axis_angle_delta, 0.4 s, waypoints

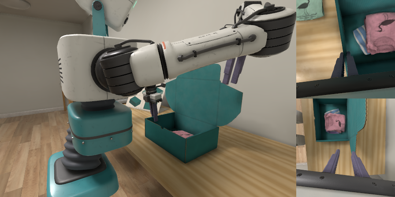R 545 -200 350, 5 20 -98, 99 -15 2, 40. L 412 164 99, 16 0 -99, 3 -100 0, 9. Base. Camera -89 -558 405, 52 83 -20, 85 -53 0

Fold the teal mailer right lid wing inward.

right position: 4.2 -0.1 -1.3; rotation: -0.06 0.11 0.99 9.5
left position: 0.0 0.0 0.1; rotation: -0.12 0.61 -0.78 0.1; gripper: 0.7
base: 0.0 0.0 0.0
